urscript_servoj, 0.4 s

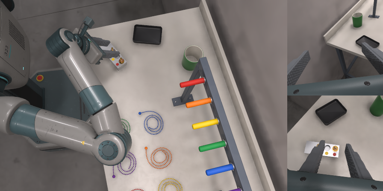R joints 89 28 -64 142 -105 100 75, 477 -36 164, 49 30 -82, 54 -84 1, 50. L joints 59 91 -36 116 -63 50 -23, 565 404 283, 67 -59 -45, -69 -72 -9, 128. Torso joints 596. Camera 545 -511 1051, 4 29 -95, 99 -12 0
servoj([1.5601, 0.4938, -1.1134, 2.4730, -1.8372, 1.7461, 1.3106]) # right
rq_move(155) # right
servoj([1.0379, 1.5800, -0.6268, 2.0193, -1.0982, 0.8683, -0.4000]) # left
rq_move(0) # left
set_torso([0.596])

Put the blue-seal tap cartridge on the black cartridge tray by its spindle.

servoj([1.5452, 0.3761, -1.2896, 2.4763, -1.9845, 1.7085, 1.4412]) # right
servoj([1.0408, 1.5773, -0.6233, 2.0192, -1.1009, 0.8730, -0.3952]) # left
set_torso([0.595])
